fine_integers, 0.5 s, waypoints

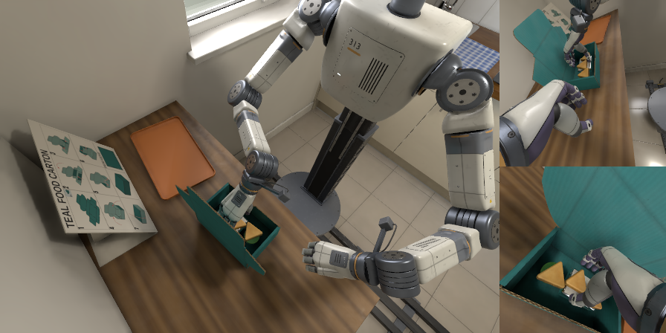R 584 5 955, 1 1 -100, 100 9 1, 68, tips 15 6 125, 21 88 126, 4 89 125, -13 88 121, -27 88 109. L 495 248 1018, -15 -9 -98, -49 87 0, 34, tips 15 -22 124, 21 -71 125, 4 -71 126, -12 -72 122, -27 -74 109. Base. Camera 779 218 1724, -39 -37 -84, -74 68 4
58437,482,95471,21214,23166,124,6772,1534,587,12475,2147,8775,12577,376,8944,12496,-1258,8800,12146,-2714,8843,10943,49495,24802,101850,7503,-28735,692,3362,1503,-2249,12443,2091,-7090,12526,389,-7131,12563,-1211,-7167,12172,-2729,-7411,10931,0,0,0

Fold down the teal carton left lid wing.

56133,-602,100145,21209,23170,12,6727,1541,596,12477,2151,8769,12580,376,8828,12576,-1208,8819,12179,-2738,9015,10932,49444,24771,101909,7503,-28740,688,3401,1516,-2211,12449,2087,-7080,12568,330,-7151,12525,-1214,-7160,12176,-2725,-7433,10927,0,-4,0
